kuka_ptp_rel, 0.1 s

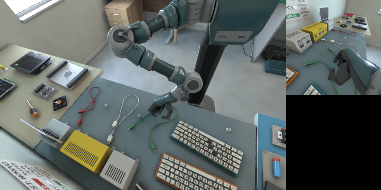R joints 86 51 -116 128 -140 108 8, 457 -247 59, 52 -6 -85, -9 -100 1, 10, tips 17 29 106, 18 65 108, 6 43 74, -10 40 66, -21 40 60. Torso joints 660. Base. Camera 727 -189 629, -55 -23 -80, -24 96 -12

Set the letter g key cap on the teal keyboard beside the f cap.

PTP_REL {A1 0.73, A2 1.54, A3 -0.81, A4 -1.27, A5 3.01, A6 -0.07, A7 2.96}
GRIP(10.2)
